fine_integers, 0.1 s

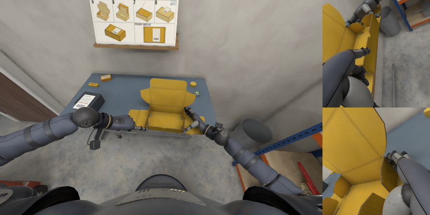R 459 -114 890, 9 97 -21, 100 -8 3, 96, tips 15 -37 106, 21 129 107, 4 130 108, -12 131 104, -28 120 88. L 357 153 921, 3 -4 -100, -33 94 -5, 79, tips 12 6 124, 24 -131 110, 6 -43 72, -10 -41 64, -21 -39 58. Base. Head 0 52. Camera 122 1 1433, 62 0 -79, 0 -100 0
45917,-11409,88985,-14194,-13440,-11817,9600,1488,-3651,10605,2088,12947,10676,382,13009,10829,-1248,13111,10444,-2806,12012,8821,35745,15294,92068,-5257,30774,-710,7878,1169,642,12373,2437,-13138,10953,639,-4333,7162,-953,-4055,6418,-2136,-3943,5803,0,0,0,-1,9060

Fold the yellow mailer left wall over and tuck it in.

45852,-11310,87944,-14014,-12785,-11592,9600,1437,-3641,10614,2091,12812,10760,388,13069,10860,-1243,13110,10448,-3586,11772,9090,34659,18878,88761,-7392,30324,-956,7847,1177,595,12293,2472,-13424,10684,638,-4333,7152,-959,-4057,6367,-2093,-3946,5747,-3,0,-1,13,9058
